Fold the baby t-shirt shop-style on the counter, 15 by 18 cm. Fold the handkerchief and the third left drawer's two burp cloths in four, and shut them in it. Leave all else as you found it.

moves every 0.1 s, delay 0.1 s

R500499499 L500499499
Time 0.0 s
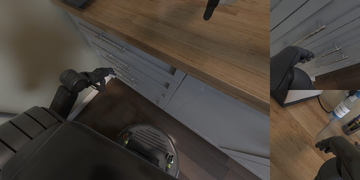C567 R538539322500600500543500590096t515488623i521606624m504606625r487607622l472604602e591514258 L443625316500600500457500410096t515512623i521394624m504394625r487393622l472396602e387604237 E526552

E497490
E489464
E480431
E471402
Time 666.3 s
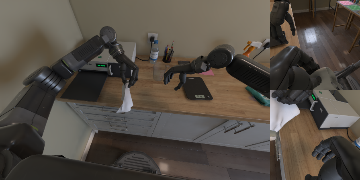C550 R543595339486598483431503572044t515517624i521576625m504576626r487577622l472579609e619560274 L490586331491582443401497512000t514463624i523449625m504449626r488453621l472451609e412569318 E508550

R482499512488488502500 L507501496
R482500513488488504500 L508501497
R482500513489489505500 L508500498
R481500513489489505500e466501527 L508500498
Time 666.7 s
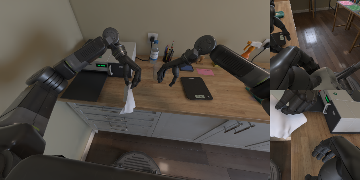C550 R535595344487592462418512556044t515517624i521576625m504576626r487577622l472579609e605562290 L493587329491581443401497512000t514463624i523449625m504449626r488453621l472451609e415570319 E508550

R479501512489489505500e461499529 L508500497
R478501512488489506500 L508500497
R475502511488489506500 L508499497
R473502510489489505500 L508499498
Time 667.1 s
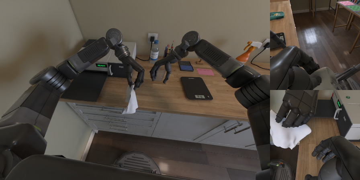C550 R527595349488583445409513540044t515517624i521576625m504576626r487577622l472579609e588562301 L497587329491581443401497512000t514463624i523449625m504449626r488453621l472451609e417570319 E508550

R468503508489489505500 L508500498
R465502505490490506500 L508500497
R463503500492493506500 L507500497
R464503497494495505500 L507499497
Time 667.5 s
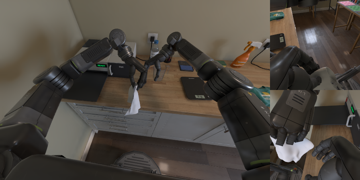C550 R514596352490573432404510525044t515517624i521576625m504576626r487577622l472579609e564562308 L500588328491581443401497512000t514463624i523449625m504449626r488453621l472451609e419570320 E508550

R471504496496497504500 L506499498
R478502496497498503500 L505499498
R490500497
hold
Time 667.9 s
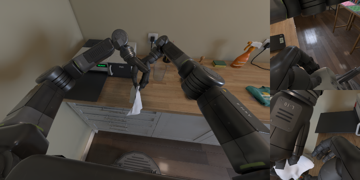C550 R503598351489568427402506520044t515517624i521576625m504576626r487577622l472579609e549561309 L502588328491582443401497512000t514463624i523449625m504449626r488453621l472451609e421570320 E508550

hold
hold
R501499497
L501499499
